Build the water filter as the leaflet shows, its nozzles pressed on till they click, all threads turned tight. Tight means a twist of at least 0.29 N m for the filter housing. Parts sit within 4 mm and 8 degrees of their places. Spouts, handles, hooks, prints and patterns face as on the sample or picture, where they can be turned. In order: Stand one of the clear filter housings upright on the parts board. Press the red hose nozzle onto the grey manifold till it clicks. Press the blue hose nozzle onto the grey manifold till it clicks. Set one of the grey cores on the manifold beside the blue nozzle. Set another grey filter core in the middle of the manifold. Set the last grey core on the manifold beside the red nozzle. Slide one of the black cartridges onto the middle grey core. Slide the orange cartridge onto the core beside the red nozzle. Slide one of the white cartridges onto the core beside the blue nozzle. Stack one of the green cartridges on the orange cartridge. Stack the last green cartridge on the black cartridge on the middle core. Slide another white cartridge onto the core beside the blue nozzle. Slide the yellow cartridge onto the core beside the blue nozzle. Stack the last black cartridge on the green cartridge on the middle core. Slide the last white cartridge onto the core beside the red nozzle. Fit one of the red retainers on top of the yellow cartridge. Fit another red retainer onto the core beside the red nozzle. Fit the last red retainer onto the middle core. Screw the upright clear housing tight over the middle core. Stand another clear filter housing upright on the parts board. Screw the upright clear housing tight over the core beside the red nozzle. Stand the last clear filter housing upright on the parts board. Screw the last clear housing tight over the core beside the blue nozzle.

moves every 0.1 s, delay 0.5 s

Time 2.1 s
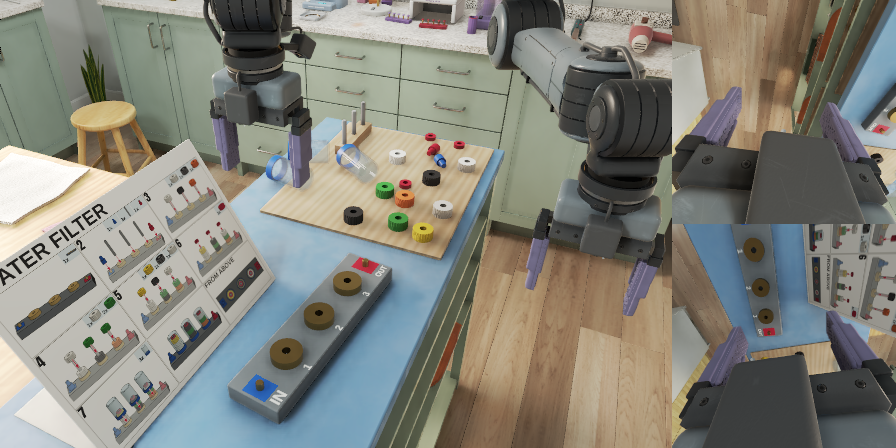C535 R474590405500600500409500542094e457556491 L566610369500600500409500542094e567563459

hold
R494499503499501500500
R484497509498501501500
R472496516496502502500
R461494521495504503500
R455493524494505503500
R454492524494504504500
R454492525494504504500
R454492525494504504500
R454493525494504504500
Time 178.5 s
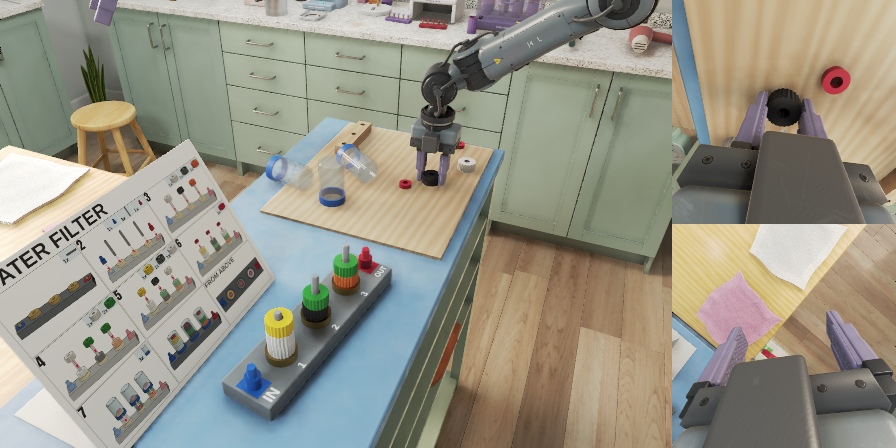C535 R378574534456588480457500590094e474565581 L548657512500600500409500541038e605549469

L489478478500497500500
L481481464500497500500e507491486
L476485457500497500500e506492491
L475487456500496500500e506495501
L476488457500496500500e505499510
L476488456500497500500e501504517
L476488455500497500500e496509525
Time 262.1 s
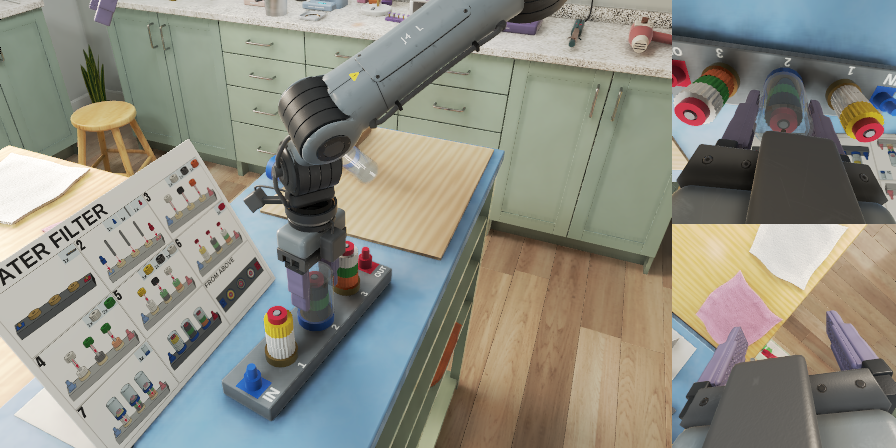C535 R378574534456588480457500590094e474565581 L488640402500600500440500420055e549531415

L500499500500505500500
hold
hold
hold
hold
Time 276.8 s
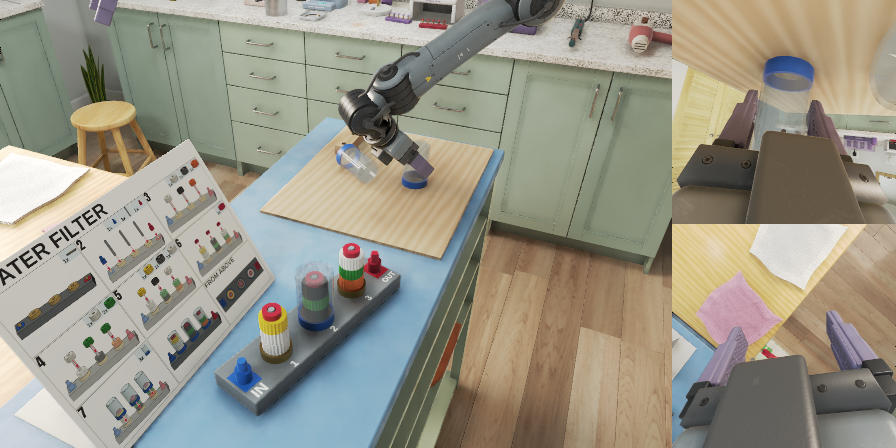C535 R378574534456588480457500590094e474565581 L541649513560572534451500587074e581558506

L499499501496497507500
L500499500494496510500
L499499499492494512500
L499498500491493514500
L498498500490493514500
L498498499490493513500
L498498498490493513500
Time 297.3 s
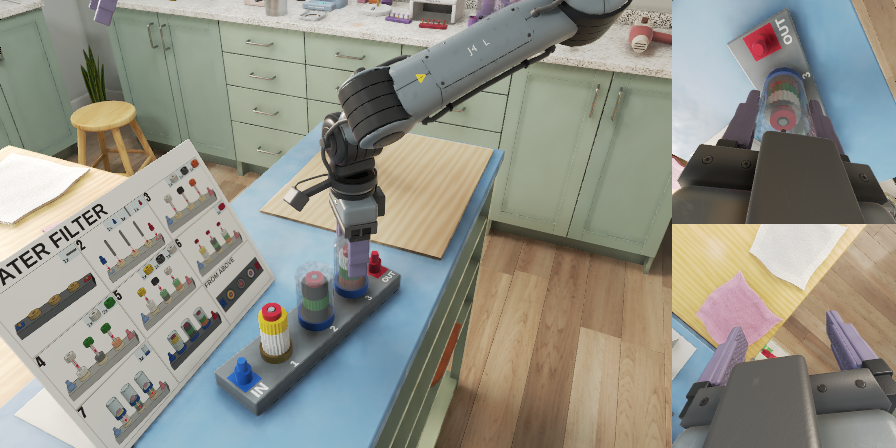C535 R378574534456588480457500590094e474565581 L502638419500600500504500400055e571539424

hold
hold
hold
hold
hold
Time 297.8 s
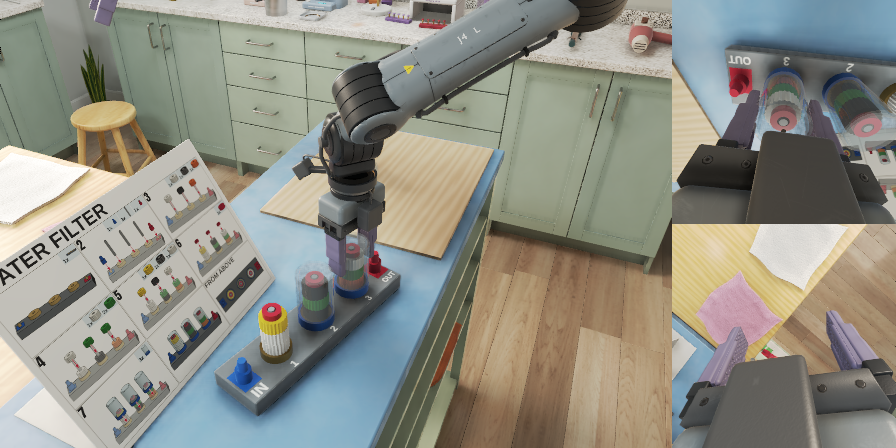C535 R378574534456588480457500590094e474565581 L502639419500600500420500440055e568534419

L500500501501500500510
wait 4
L500500499
L500500499500488500500
L500500500500466500500
L500500501500451499500
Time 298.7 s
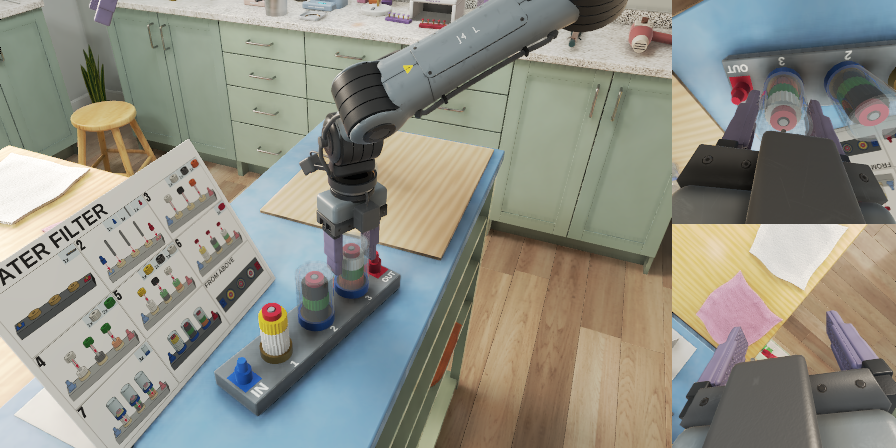C535 R378574534456588480457500590094e474565582 L502639419500600500418500443063e568534419

L500500500500447499500
L499500499500446500500
L500501499499446500500e505512514
L500500500499447499500
L500500501500447499500
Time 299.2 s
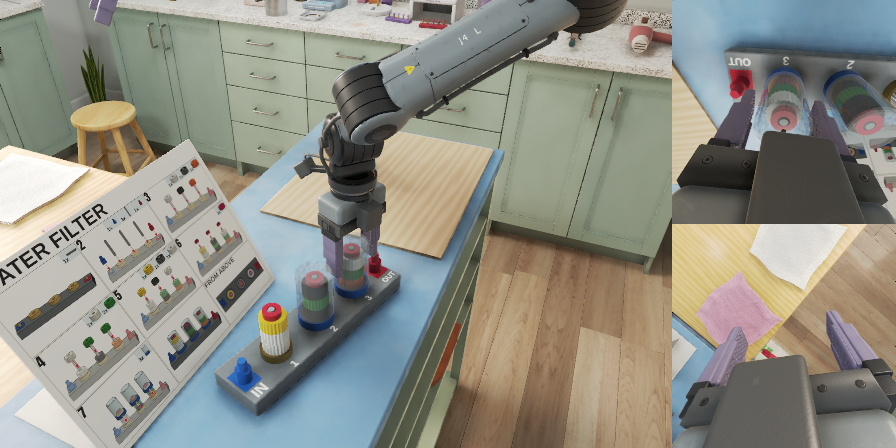C535 R378574534456588480457500590094e474565582 L502639419500600501441501419065e569537421

L500500500500446500500
L501500500500446500500
L500500500500446500500e502514518
L499500500500446499500
L500501501500446499500
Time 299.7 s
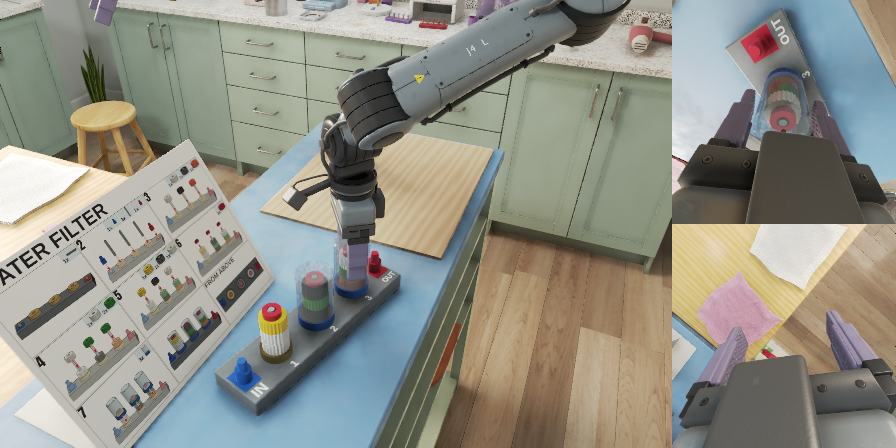C535 R378574534456588480457500590094e474565581 L502639419500600501538500408065e571543428

L500500500499447500500
L501500500499447499500e499514522
L500500500500446499500
L499500500500446500500
L500500500500447500500
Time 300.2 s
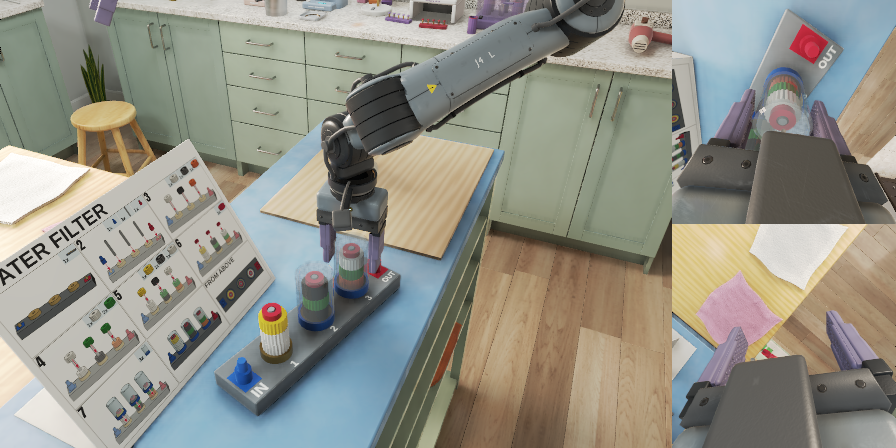C535 R378574534456588480457500590094e474565581 L502639419500600501599500485065e572550437

L500500500500447499500e492514530
L500500500500447499500
L499501501500446500500
L500500500499446500500
L500500500499447499500
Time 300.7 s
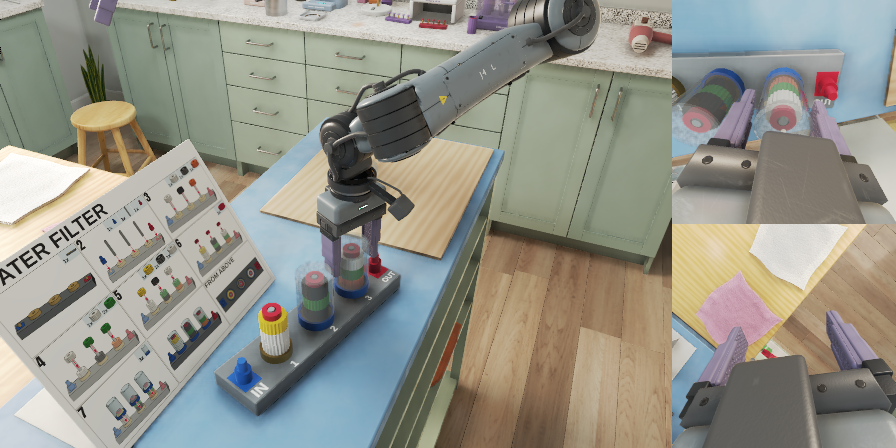C535 R378574534456588480457500590094e474565581 L502639419500600501564499577065e571557449

L500500500500447499500
L500500500500447500500
L500500500499447500500
L500500499499447499500
L500499499500447499500
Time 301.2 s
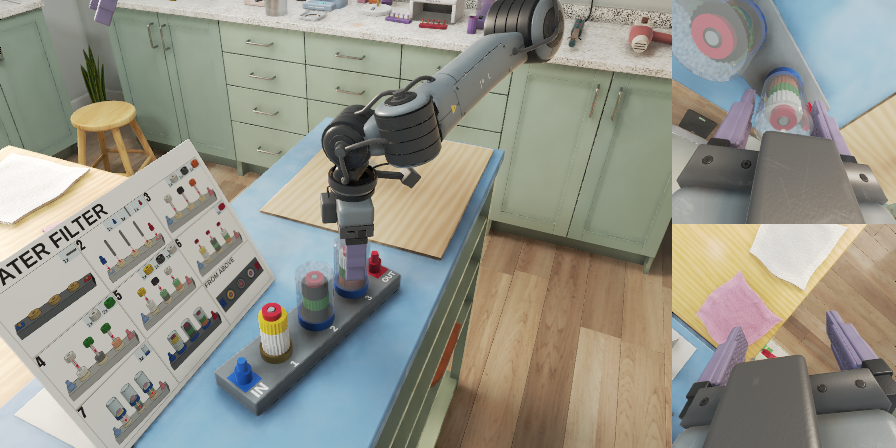C535 R378574534456588480457500590094e474565581 L502639419500600501468499595065e565563467

L499499500500447500500
L499500500499447500500
L500500500499447499500
L500500500500447499500
L500500500499447500500
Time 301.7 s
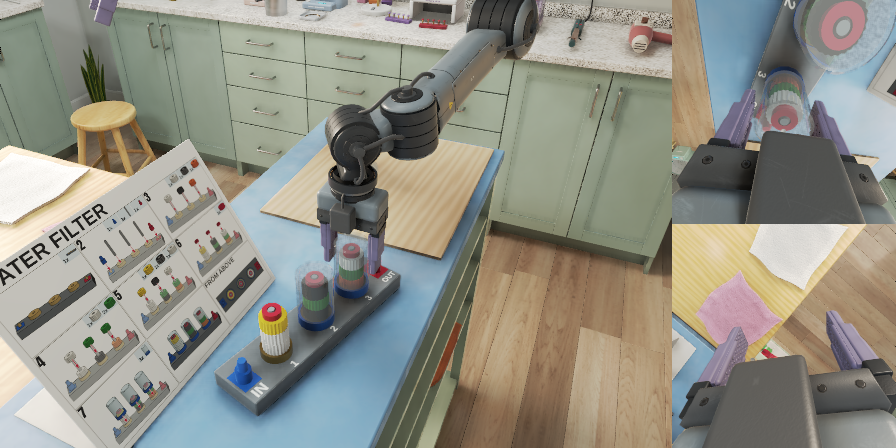C535 R378574534456588480457500590094e474565581 L502639419500600501403500522065e562565480

L500500500499447500500
L500500499500447499500
L499500499500446499500
L500500499499446499500e495500502
L501500500499447499500
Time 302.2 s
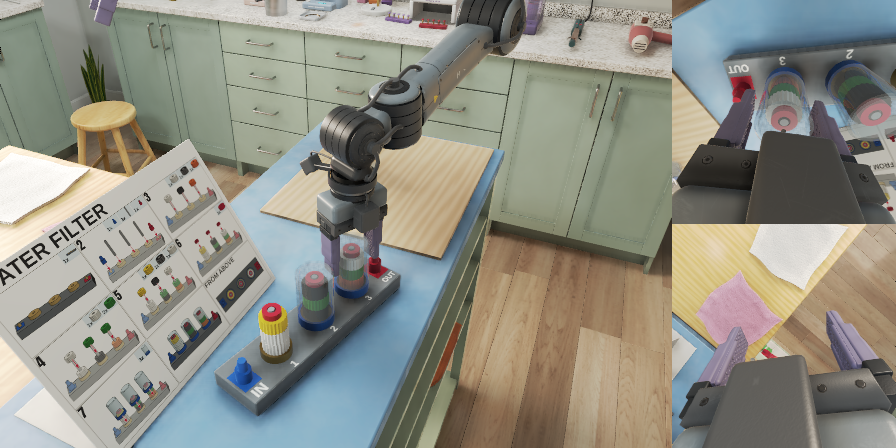C535 R378574534456588480457500590094e474565581 L502639419500600501430501428065e559565486

L501500500500447500500
L499500500500447500500
L499500500500459499500
L500500500500481499500
hold
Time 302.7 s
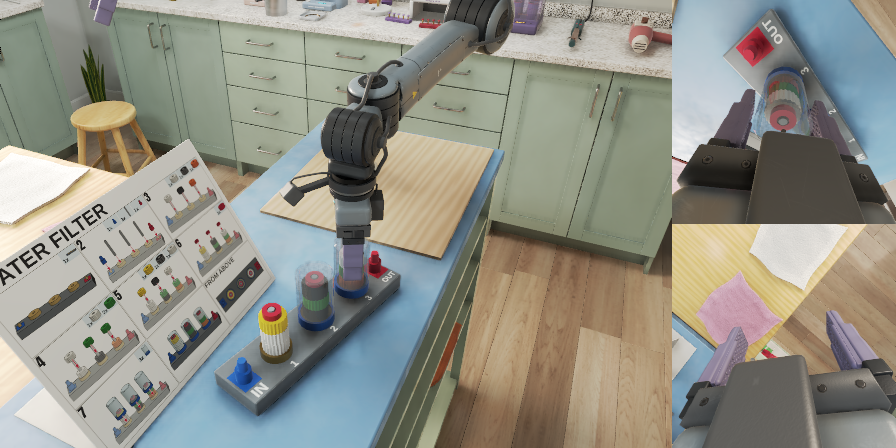C535 R378574534456588480457500590094e474565581 L502639419500600501525501403065e555565488

hold
L500500500500500500481
hold
hold
hold
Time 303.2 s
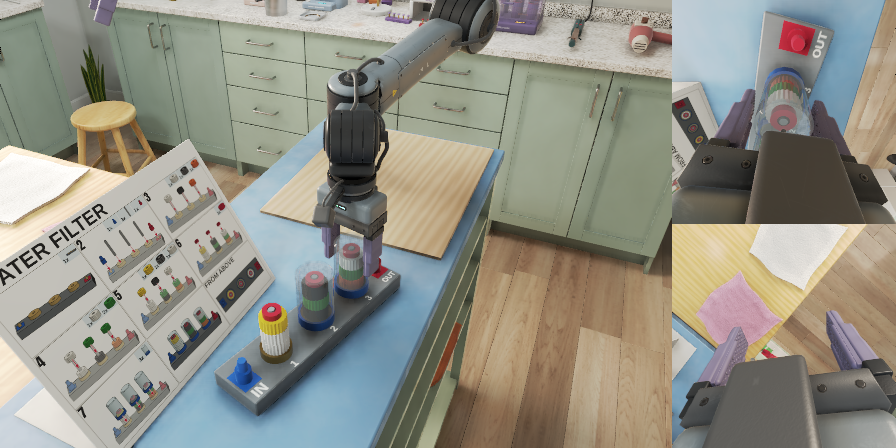C535 R378574534456588480457500590094e474565581 L502639419500600501580501441065e550564488

hold
hold
hold
hold
hold
hold
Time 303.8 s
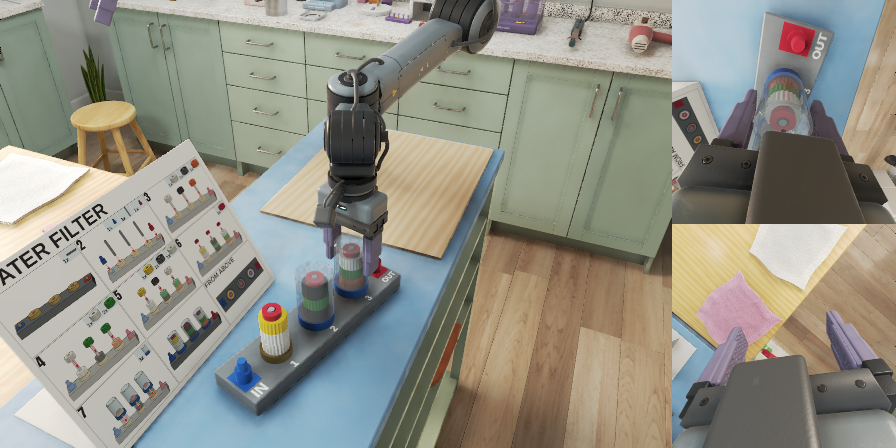C535 R378574534456588480457500590094e474565581 L502639419500600501581500441055e550564489

L500500499500523500500
L500500499500546500500
L500500499500554500500
L500500500500554501500
L500500500500554501500
L500500500500555501500
L500500500500555501500
L500500500501554501500e509500494
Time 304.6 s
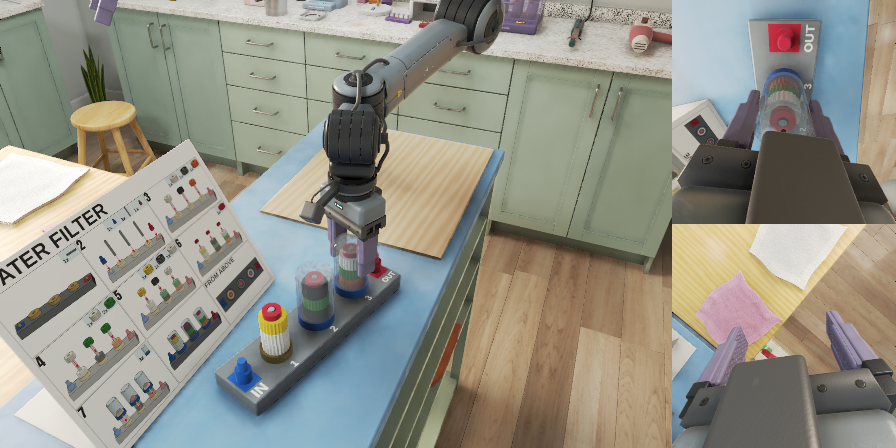C535 R378574534456588480457500590094e474565581 L502639419500600501557500418055e552565488

L500500500501554501500
L500500500501554501500
L500500500501554501500
L500500500501554500500
L500500500501555500500
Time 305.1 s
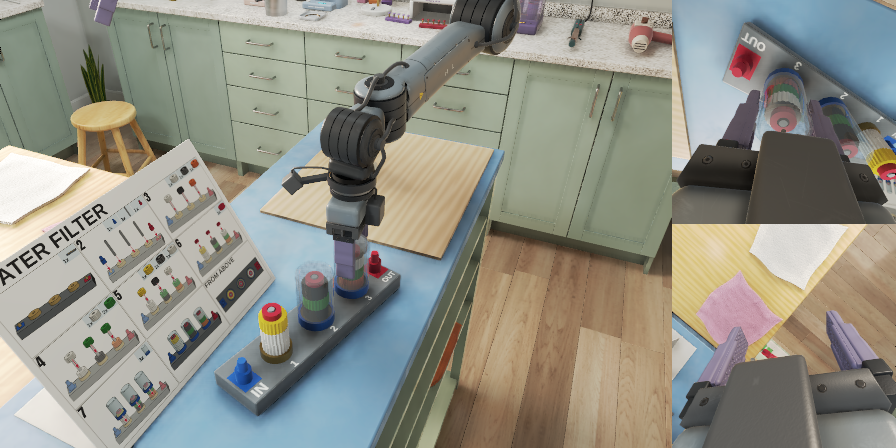C535 R378574534456588480457500590094e474565581 L502639419501600500459500409055e559565487

L500500500501555500500
L500500500501554500500
L500500500501554500500e503498478
L500500500501554500500
L500500500501554500500
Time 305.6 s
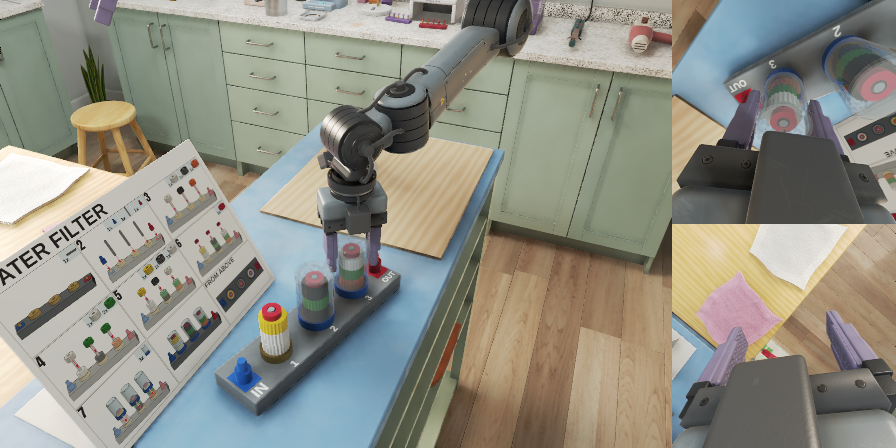C535 R378574534456588480457500590094e474565581 L502639419500600500400500497055e563565480

L500500500501555500500
L500500500501555500500
L500500500501554500500
L500500500501554500500
L500500500501554500500
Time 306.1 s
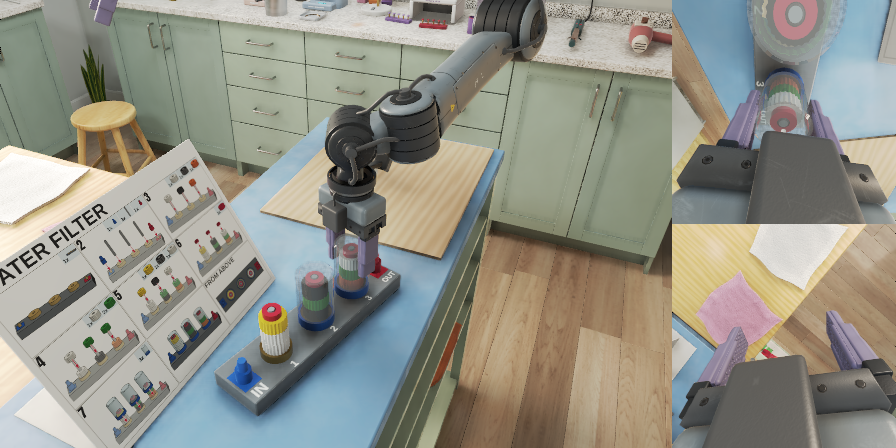C535 R378574534456588480457500590094e474565581 L502639419500600500445500583055e566563468

L500500500501554500500
L500500500501554500500
L500500500501554500500
L500500500501554500500
L500500500501554500500e499488480
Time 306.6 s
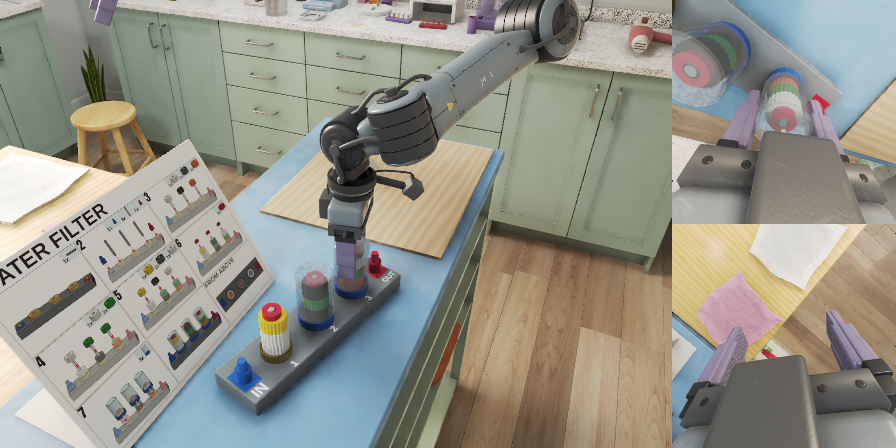C535 R378574534456588480457500590094e474565581 L502639419500600500543500590055e571557450

L500500500501554500500
L500500500501554500500
L500500500500553500500
L500500500500553500500
L500500500500554500500
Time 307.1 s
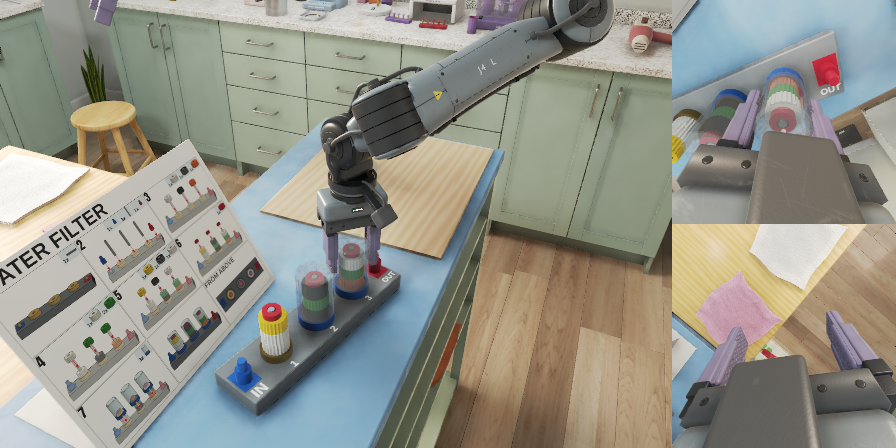C535 R378574534456588480457500590094e474565582 L502639419500600500599500511055e573549437

L500500500500554500500e496490488
L500500500500554500500
L500500500500553500500
L500500500500548500500
L500500500500541500500
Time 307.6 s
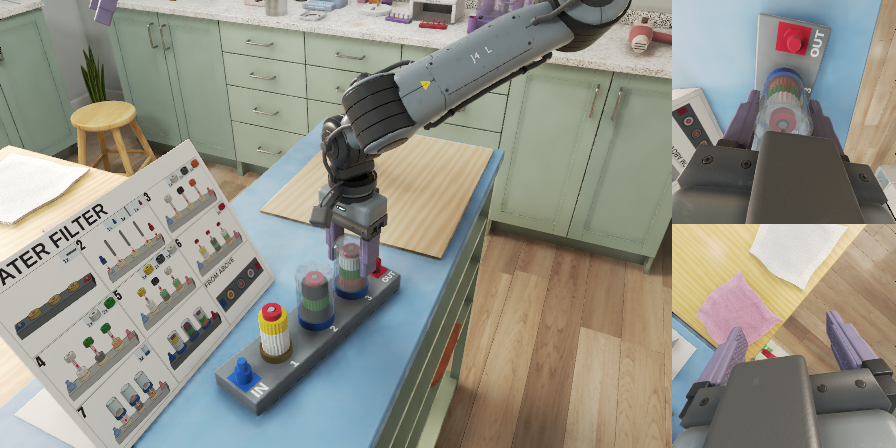C535 R378574534456588480457500590094e474565582 L502639419500600500569500428055e572544429

L500500500500530500500
L500500500500521500500
L500500500500516500500
L500500500500512500500
L500500500500510500500
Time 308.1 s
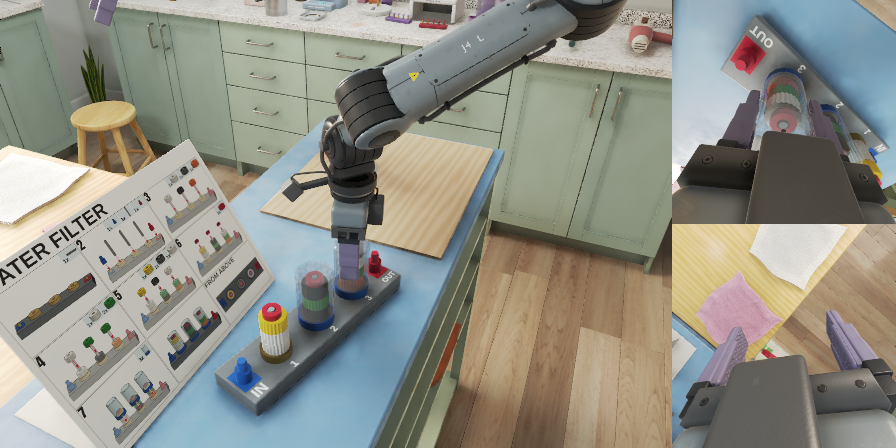C535 R378574534456588480457500590094e474565582 L502640419500600500471500404055e569537421

L500500500500509500500
hold
hold
L500500500501505500512
hold
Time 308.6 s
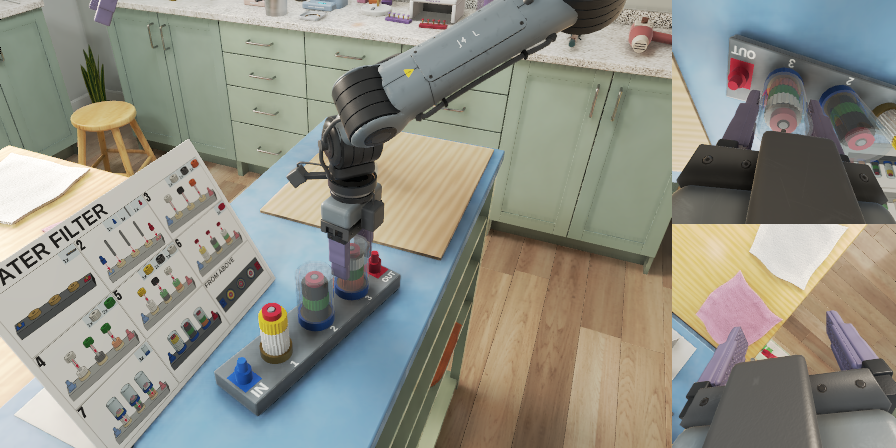C535 R378574534456588480457500590094e474565582 L502640419500600500442500418055e568535420

hold
hold
L500500500
L500500500500502500500
hold
hold
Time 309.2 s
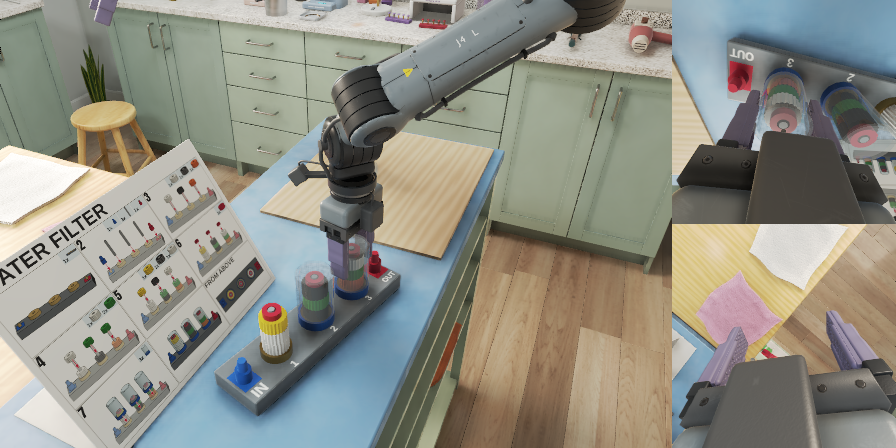C535 R378574534456588480457500590094e474565582 L502640419500600500440500420061e568535420

L500489500
L500476501501500501500
L499463502503501504500
L499455507505503506500e522483492
L500457519507504508500
L500466533509505510500
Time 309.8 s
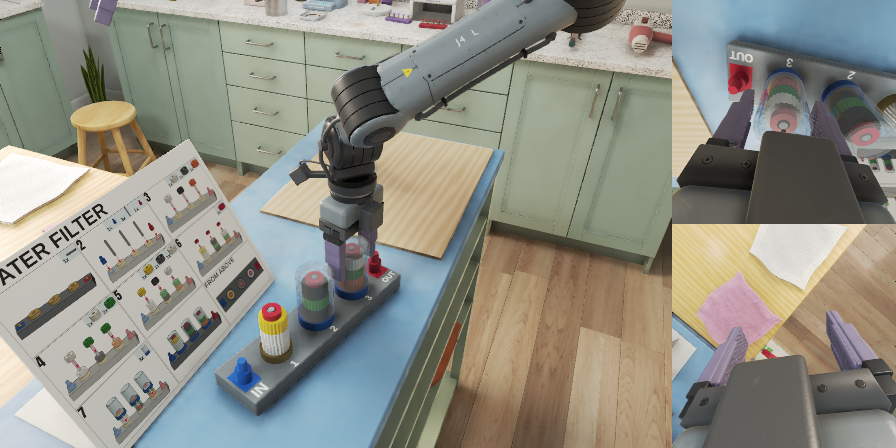C535 R378574534456588480457500590094e474565582 L502639419500600501437501422067e569534419

L501482545510505510500
L501498551511505510500
L500508554511505510500
L501511553510504510500
L501512553510504510500
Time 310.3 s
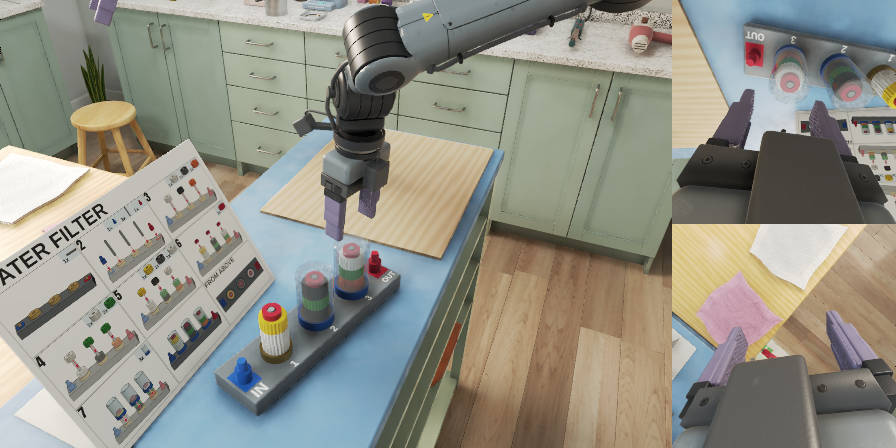C535 R378574534456588480457500590094e474565581 L502618425490599509433500425067e580526416

L502513553511505510505
L502513553511505510500
L502512552511505510500
L502512552511505509500
L502511552511505509500
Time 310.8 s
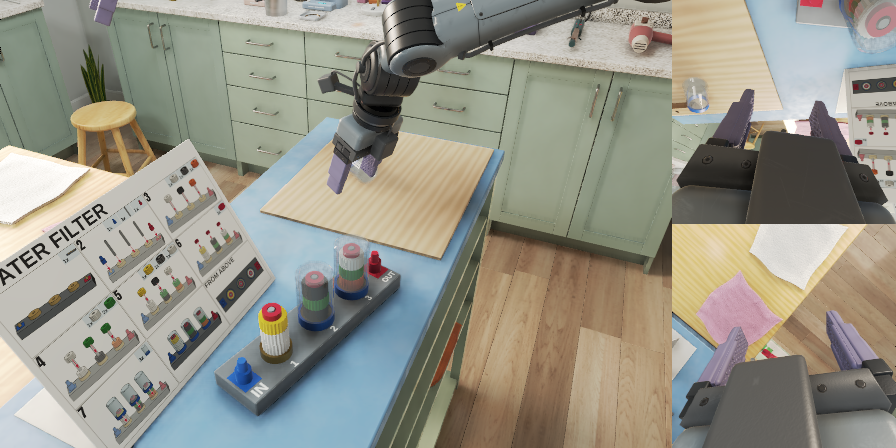C535 R378574534456588480457500590094e474565581 L502619453474592529427500432067e590528421

L502511553511504508500e496513511
L502511553511504508500e482508498
L502511551512505508500e472507491
L503511550512505508500e469510494
L504511551511505508500e469515502
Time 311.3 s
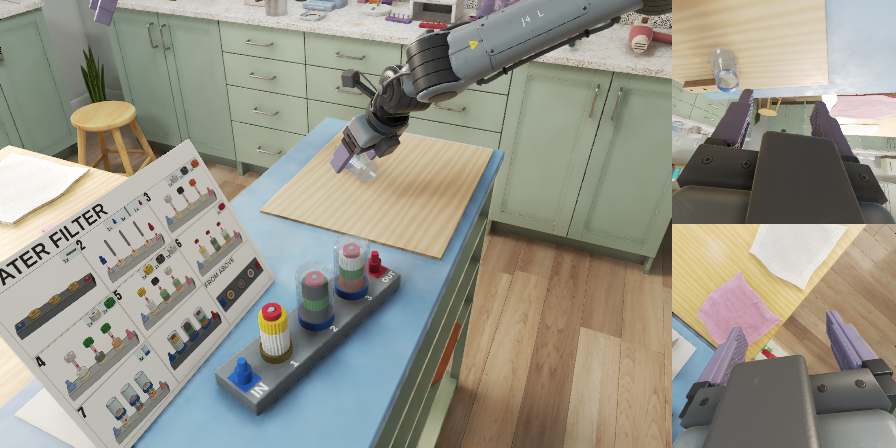C535 R378574534456588480457500590094e474565582 L503626482462578550421500439072e593536430

L504511549511505507500e470517508
L503513535509503505500e476516511
L502514520506502503500e483512510
L501509508e489506505
L500504502e493502500
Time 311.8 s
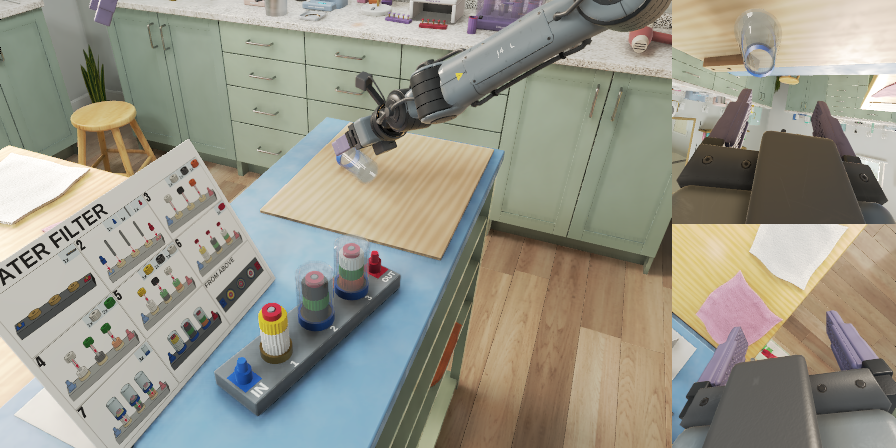C535 R378574534456588480457500591094e474565582 L504632511457558569415500447072e579542430

L500501500500500500500e495500498
L500500500e495499498
L500500500
hold
hold
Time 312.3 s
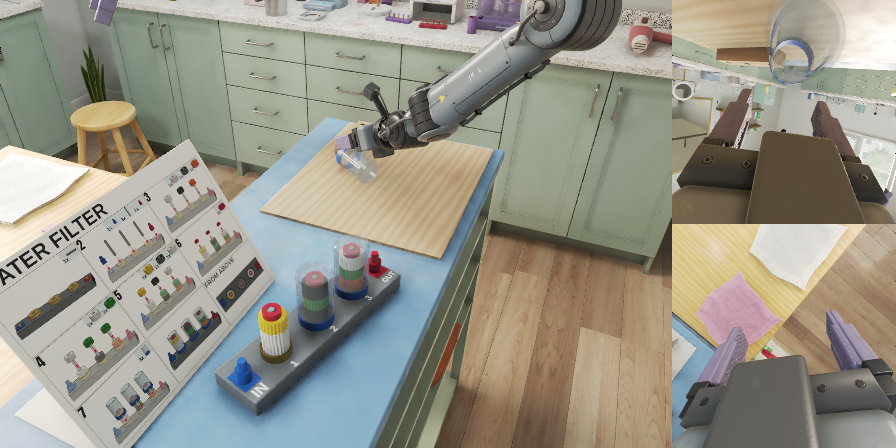C535 R378574534456588480457500590094e474565582 L505638524456547577413500451072e570547433

hold
L500509499e493503502
L500519499e485507505
L499527499e480510510
L499530499500499500500e482512515
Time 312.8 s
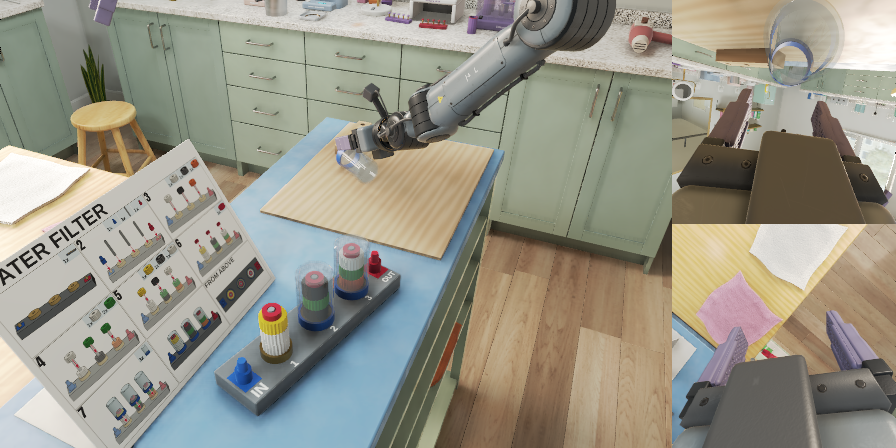C535 R378574534456588480457500590094e474565581 L506638524456547577413500451072e569547433

L499525499
L500518500
L500509499
L500503500
L500500500
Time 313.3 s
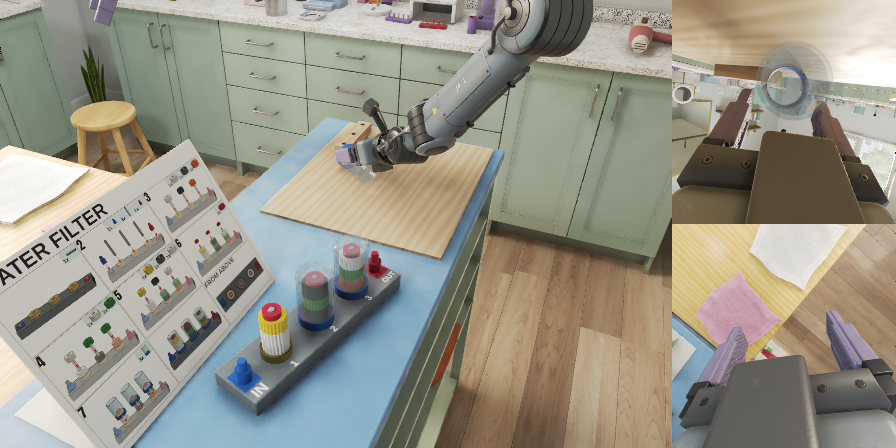C535 R378574534456588480457500590094e474565582 L505649524456547577413500450072e561551437

L500500500500500500474
hold
L500500500
hold
hold
hold
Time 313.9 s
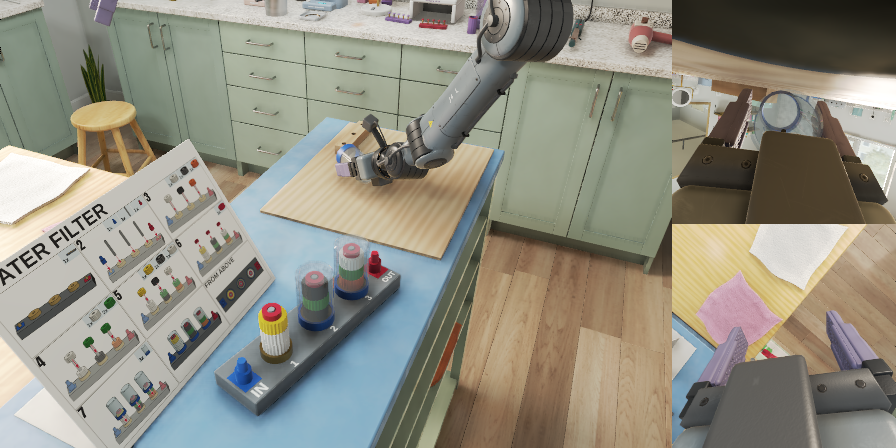C535 R378574534456588480457500590094e474565581 L505654524456547576414500450072e560553440

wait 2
L500492500499499500500
L500485499497498498500e504491486
L500487497492495495500
L500491496488492493500
L501493497487490491500
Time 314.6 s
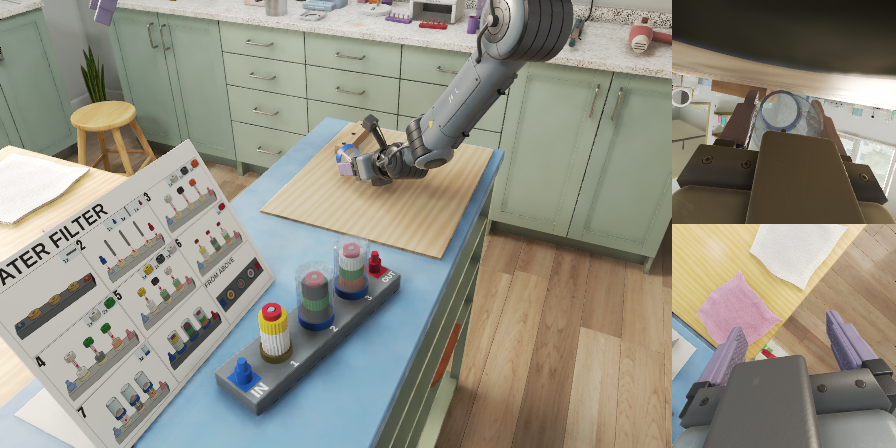C535 R378574534456588480457500590094e474565581 L505654524456547576414500450058e560553440

L502494495487490490500
L502494494488491490500
L504494493488491490500
L505495492488490489500
L506496491488490488500
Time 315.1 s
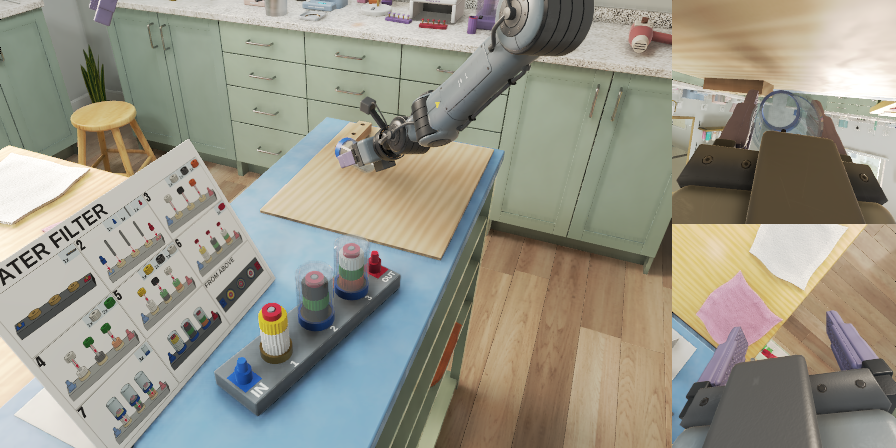C535 R378574534456588480457500590094e474565581 L505648522453563562420500440058e565549434

L506497490489490488500
L506497490490490488500
L508498490490491487500
L508499490490491487500
L508499490490491487500
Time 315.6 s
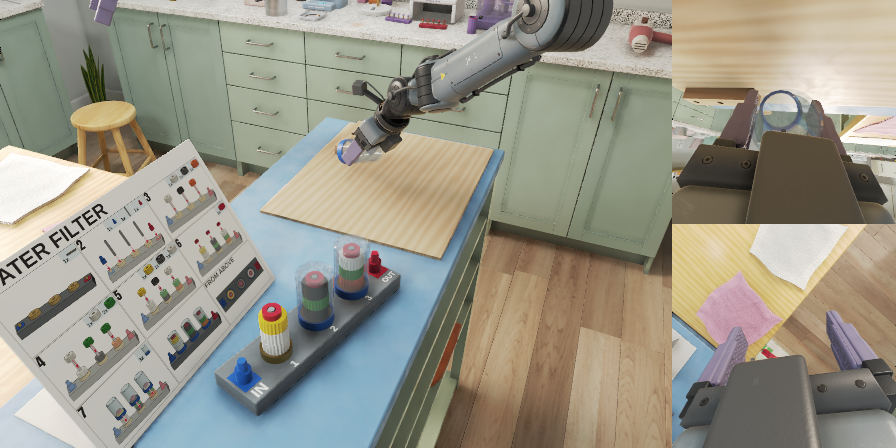C535 R378574534456588480457500590094e474565581 L508645518460583537432500427058e569548434

L509499490491490486500
L509500490492490486500
L509500491493491485500
L509499491493491485500
L510499491493490485500
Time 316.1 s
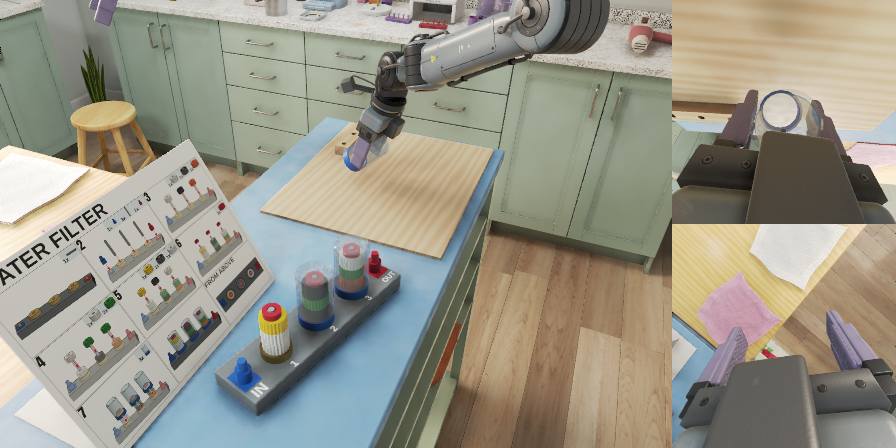C535 R378574534456588480457500590094e474565581 L512644513477596514446500416058e568550437

L510498491494490485500
L510498491494490484500
L511499491495491484500
L511499493495491484500
L510500493496491484500
